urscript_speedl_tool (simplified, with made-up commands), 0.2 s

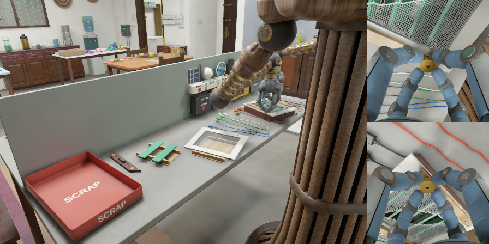R 593 515 1613, 0 100 0, 54 0 -84, 27, tips 0 -24 179, 23 -1 179, 0 22 179, -24 0 179. L 493 517 1393, 0 100 0, 98 0 18, 28, tips 0 24 178, 23 0 179, 0 -23 179, -23 0 178. Base. Camera 1397, -1 39 92, 100 3 0

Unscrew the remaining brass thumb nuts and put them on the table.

right: speedl(in_tool([0.003, 0.000, 0.002, 0.00, 0.00, 1.56]), a=5)
right: rq_move(208)
right: set_thumb([0.000, -0.008, 0.000])
right: set_index([0.021, 0.000, 0.000])
right: set_middle([0.000, 0.020, 0.000])
right: set_ring([-0.017, 0.000, -0.001])
left: speedl(in_tool([-0.002, 0.000, 0.000, 0.01, 0.00, 1.66]), a=5)
left: rq_move(211)
left: set_thumb([0.000, 0.006, 0.000])
left: set_index([0.008, -0.001, 0.000])
left: set_middle([0.000, -0.009, 0.000])
left: set_ring([-0.007, 0.000, -0.001])
set_base([0.000, 0.000, 0.00])
